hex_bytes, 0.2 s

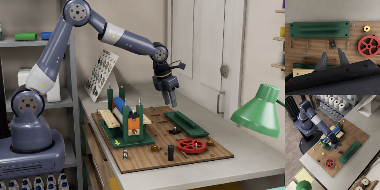R 113 383 1375, 25 95 17, 55 1 -84, 36. Base. Camera 1415, 0 25 97, 100 1 0

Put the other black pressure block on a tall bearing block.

7C6809A3E7FF82C7CCAD1800800800
